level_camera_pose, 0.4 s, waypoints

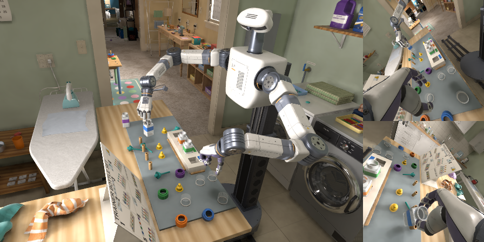R -165 689 1176, 0 100 1, -7 1 -100, 30, tips 14 23 124, 25 68 126, 5 68 125, -10 40 58, -21 40 53. L 149 639 741, 0 100 0, 50 0 -86, 50, tips 15 -14 125, 24 -79 126, 6 -79 126, -10 -40 66, -21 -39 59. Base. Camera 866, 2 50 86, 100 -4 0
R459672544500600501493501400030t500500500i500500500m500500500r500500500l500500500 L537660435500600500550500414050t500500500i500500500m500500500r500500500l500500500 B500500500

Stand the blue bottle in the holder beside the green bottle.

R480667529500600501484501401016t503521494i498488497m500490497r500501498l500501498 L537660435500600500550500414051t500501500m500499500r500499499
